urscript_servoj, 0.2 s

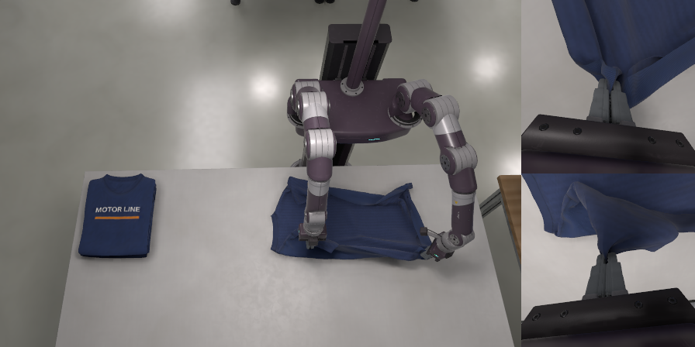R joints -3 47 17 94 -1 12 3, 504 -168 147, 16 0 -99, -1 100 0, 4. L joints 16 55 36 52 -162 -41 -158, 532 273 104, 3 -20 -98, -79 60 -15, 7. Torso joints 839. Base. Camera 967 -342 1732, -43 -1 -90, 0 100 -1
servoj([-0.0477, 0.8232, 0.2969, 1.6488, -0.0206, 0.2081, 0.0545]) # right
rq_move(244) # right
servoj([0.2722, 0.9574, 0.6239, 0.9023, -2.8242, -0.7105, -2.7545]) # left
rq_move(237) # left
set_torso([0.839])
set_base([0.000, 0.000, 0.0000])

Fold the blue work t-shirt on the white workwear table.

servoj([-0.0450, 0.8637, 0.2554, 1.5613, -0.0283, 0.2664, 0.0584]) # right
rq_move(253) # right
servoj([0.2717, 1.0095, 0.5647, 0.8454, -2.8451, -0.7677, -2.7271]) # left
rq_move(247) # left
set_base([0.000, 0.000, 0.0004])
